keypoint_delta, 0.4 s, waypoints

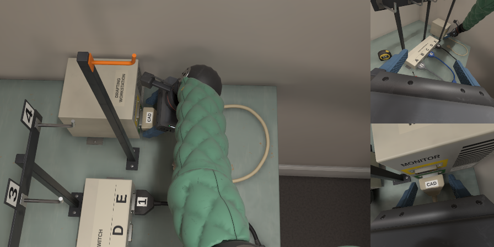R -133 1008 434, -58 81 3, 6 0 100, 75. L -78 739 -171, -34 38 86, 93 -1 37, 110. Camera 1807, -5 92 38, 100 5 0

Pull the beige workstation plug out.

R494507500501501500501501500 L500500500501500499501500499
